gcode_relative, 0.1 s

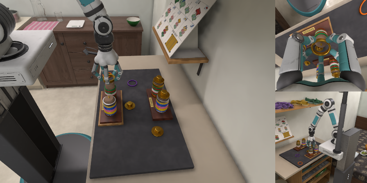R 414 55 994, 0 0 -100, 97 23 0, 55, tips 0 -36 145, 34 -11 145, 21 29 146, -21 28 146, -35 -12 146. Base. Camera 473 -573 1464, 10 73 -67, 99 -11 3

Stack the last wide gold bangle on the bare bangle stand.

G91 G1 X0.0 Y0.0 Z0.0 A0.0 B0.0 C0.0 S40.3
